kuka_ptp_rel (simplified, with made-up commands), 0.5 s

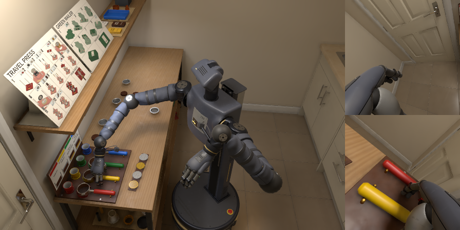R joints 77 34 -103 57 117 -36 -42, 673 -202 31, 0 0 -100, 65 76 0, 84, tips 15 -3 124, 24 96 125, 6 97 125, -10 40 65, -22 40 58. L joints 111 73 -59 113 92 -106 39, 420 351 484, 0 0 -100, -100 0 0, 96, tips 15 12 123, 21 -106 124, 4 -106 125, -13 -107 122, -28 -104 102. Torso joints 695. Base. Camera 879 898 1440, -41 -63 -66, -84 55 -1

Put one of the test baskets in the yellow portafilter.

R: PTP_REL {A1 7.41, A2 7.29, A3 -2.85, A4 9.03, A5 0.12, A6 -2.70, A7 3.27}
R: SET_little({little_x 0.6, little_y -0.5, little_z 1.1})
L: PTP_REL {A1 0.39, A2 -0.48, A3 0.12, A4 -0.42, A5 0.04, A6 -0.52, A7 0.04}
SET_torso({t1 -3.0})
